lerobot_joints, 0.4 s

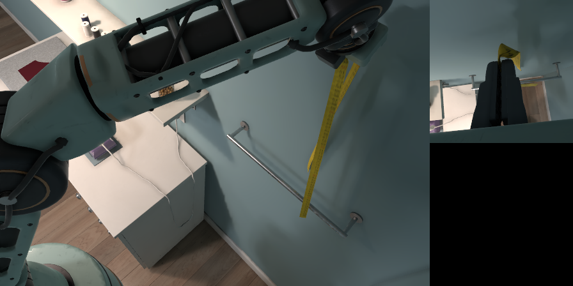R joints 56 25 -19 52 28 65 -28, 370 -620 1709, 49 -48 -73, -70 -71 0, 2. Torso joints 428. Camera -29 -386 2039, 54 -3 -84, 2 -100 4
{"j1.pos": 55.8, "j2.pos": 25.0, "j3.pos": -18.6, "j4.pos": 51.6, "j5.pos": 27.5, "j6.pos": 65.3, "j7.pos": -28.3, "grip.pos": 2, "t1.pos": 428.0}

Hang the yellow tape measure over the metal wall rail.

{"j1.pos": 56.2, "j2.pos": 26.4, "j3.pos": -17.6, "j4.pos": 52.3, "j5.pos": 29.9, "j6.pos": 59.3, "j7.pos": -29.8, "grip.pos": 0, "t1.pos": 428.0}
